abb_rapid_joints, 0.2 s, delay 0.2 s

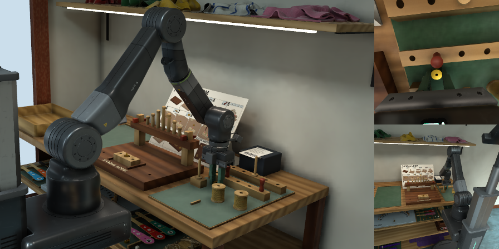R joints 0 51 87 0 42 1, 569 -63 24, 0 0 -100, 0 -100 0, 26. Torso joints 480. Base. Camera -524 -1056 626, 66 70 -26, 73 -68 5
MoveAbsJ [-0.3,51.0,87.1,-0.3,41.5,0.5], vmax, fine, tool0;
g_MoveTo 25.7;
Set_torso [480.4];
Set_base [0.0,0.0,0.0];

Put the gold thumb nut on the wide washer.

MoveAbsJ [-0.3,49.8,86.9,-0.2,43.2,0.5], vmax, fine, tool0;
g_MoveTo 0.4;
